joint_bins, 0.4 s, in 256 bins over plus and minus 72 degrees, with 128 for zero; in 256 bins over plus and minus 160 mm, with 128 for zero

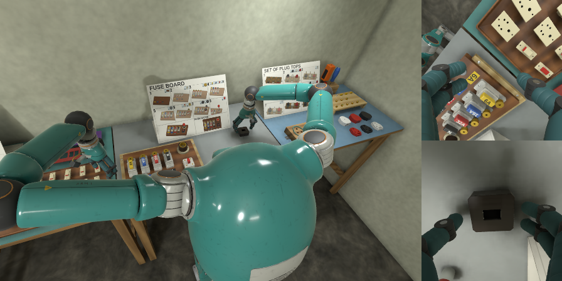R joints 83 66 -87 97 -89 71 143, 474 -268 35, 0 -1 -100, 9 100 -1, 72, tips 0 -45 145, 12 44 147, -12 44 146. L joints 62 116 -59 124 -73 76 67, 300 440 171, 1 0 -100, 75 66 1, 61, tips 0 40 145, 12 -39 146, -12 -38 146. Torso joints 485. Base. Camera -278 267 856, 63 -28 -72, -35 -93 6

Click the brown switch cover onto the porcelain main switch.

126 127 127 127 126 126 128 146 128 128 128 128 128 128 128 128 128 128 128 128 128 128 128 128 126 128 128 128 128 128 128 128 128 128 128 128 128 128
